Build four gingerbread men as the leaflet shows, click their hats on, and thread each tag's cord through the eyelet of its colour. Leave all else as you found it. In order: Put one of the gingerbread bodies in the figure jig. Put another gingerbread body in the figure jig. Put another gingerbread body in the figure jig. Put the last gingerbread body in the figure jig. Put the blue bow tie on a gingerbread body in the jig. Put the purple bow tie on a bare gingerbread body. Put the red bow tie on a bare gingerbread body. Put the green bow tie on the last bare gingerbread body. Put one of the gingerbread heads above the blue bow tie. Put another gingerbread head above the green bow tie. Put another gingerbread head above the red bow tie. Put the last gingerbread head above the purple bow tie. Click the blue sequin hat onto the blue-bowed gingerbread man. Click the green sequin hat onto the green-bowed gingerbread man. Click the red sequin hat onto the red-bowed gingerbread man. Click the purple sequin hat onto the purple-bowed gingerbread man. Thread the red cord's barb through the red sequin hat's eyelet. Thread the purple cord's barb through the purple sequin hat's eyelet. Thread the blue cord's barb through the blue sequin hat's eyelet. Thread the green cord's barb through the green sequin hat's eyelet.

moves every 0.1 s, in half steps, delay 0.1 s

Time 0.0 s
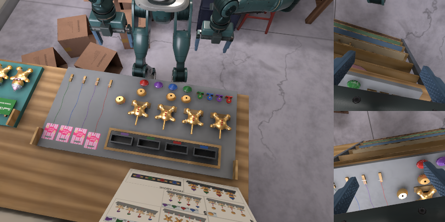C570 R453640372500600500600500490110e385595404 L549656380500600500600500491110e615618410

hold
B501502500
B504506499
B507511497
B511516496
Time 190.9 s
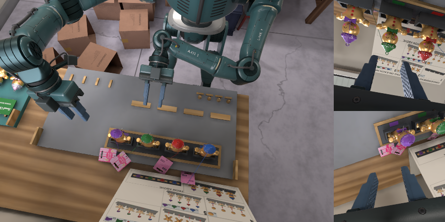C570 R438624291516595473596479483040e422601375 L490640308485540410599500484040e569633338

L500494504
hold
hold
hold
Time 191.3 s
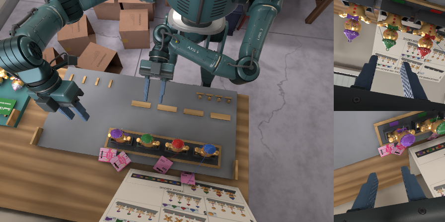C570 R438624291516595473596479483040e422601375 L490638310485540410599500484040e568632338

hold
hold
hold
hold
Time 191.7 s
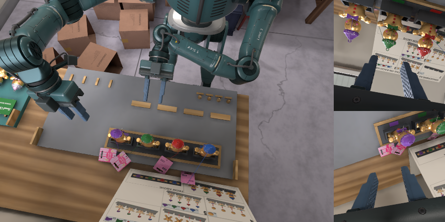C570 R438624291516595473596479483040e422601375 L490638310485540410599500484040e568632338

hold
hold
hold
hold
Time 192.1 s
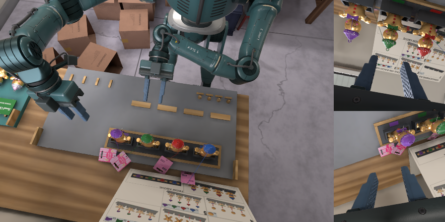C570 R438624291516595473596479483040e422601375 L490638310485540410599500484040e568632338

hold
hold
hold
hold
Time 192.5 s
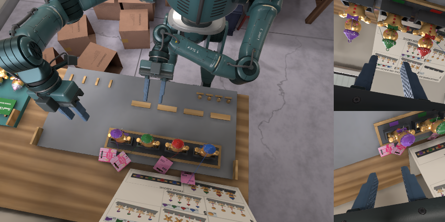C570 R438624291516595473596479483040e422601375 L490638310485540410599500484040e568632338

hold
hold
hold
hold
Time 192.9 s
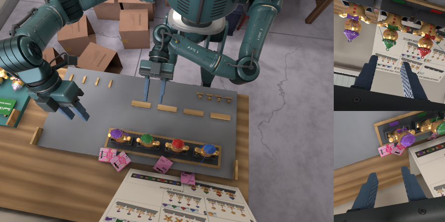C570 R438624291516595473596479483040e422601375 L490638310485540410599500484040e568632338

done
